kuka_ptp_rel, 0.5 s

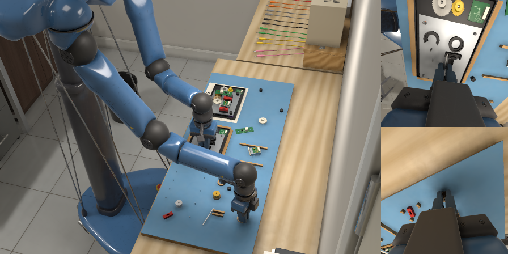R joints 10 33 56 0 -89 5, 619 -309 36, 0 1 -100, -26 -97 -1, 10. L joints -39 9 95 0 -104 129, 403 -43 52, 0 0 -100, 100 0 0, 9. Torso joints 720. Base. Camera 821 -1246 1400, -26 67 -70, 95 30 -7

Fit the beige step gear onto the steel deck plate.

R: PTP_REL {A1 -4.06, A2 -7.57, A3 21.78, A4 -0.34, A5 -14.42, A6 17.42}
R: GRIP(6.8)
L: PTP_REL {A1 9.32, A2 1.63, A3 1.63, A4 0.09, A5 -3.41, A6 -24.86}
L: GRIP(25.2)
